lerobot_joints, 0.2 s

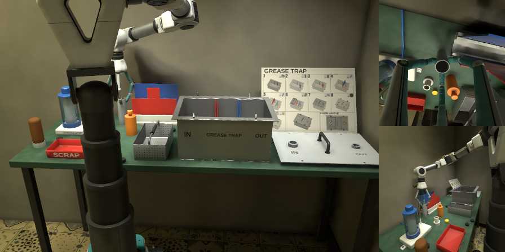R joints 72 28 -94 75 -103 74 -5, 555 -76 118, 0 0 -100, -58 -82 0, 33, tips 0 -22 198, 21 12 199, -20 12 199. Torso joints 481. Base. Camera -976 -82 610, 90 -19 -39, -21 -98 -1
{"j1.pos": 71.9, "j2.pos": 28.0, "j3.pos": -94.3, "j4.pos": 75.0, "j5.pos": -103.0, "j6.pos": 73.5, "j7.pos": -5.1, "grip.pos": 19, "thumb_x.pos": 0.0, "thumb_y.pos": -22.0, "thumb_z.pos": 197.8, "index_x.pos": 20.7, "index_y.pos": 11.7, "index_z.pos": 199.0, "middle_x.pos": -20.3, "middle_y.pos": 12.1, "middle_z.pos": 198.8, "t1.pos": 481.3, "forward.pos": 0.0, "left.pos": 0.0, "turn_left.pos": 0.0}

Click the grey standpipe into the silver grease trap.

{"j1.pos": 72.9, "j2.pos": 28.4, "j3.pos": -94.1, "j4.pos": 76.2, "j5.pos": -102.5, "j6.pos": 74.5, "j7.pos": -4.6, "grip.pos": 11, "thumb_x.pos": 0.0, "thumb_y.pos": -5.2, "thumb_z.pos": 192.4, "index_x.pos": -4.3, "index_y.pos": -2.6, "index_z.pos": 189.3, "middle_x.pos": 3.5, "middle_y.pos": -1.7, "middle_z.pos": 189.3, "t1.pos": 481.4, "forward.pos": 0.0, "left.pos": 0.0, "turn_left.pos": 0.0}
